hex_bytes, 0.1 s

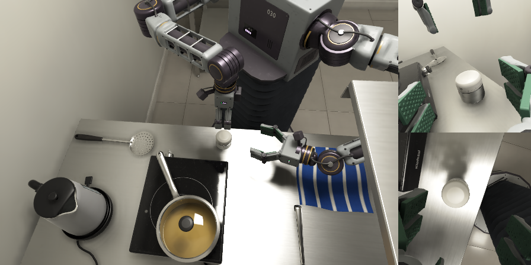R 38 720 490, 0 100 0, 14 0 99, 95. L 154 786 415, -88 18 45, 45 -1 89, 90. Camera 901, -6 86 50, 100 7 0

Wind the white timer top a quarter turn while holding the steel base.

done
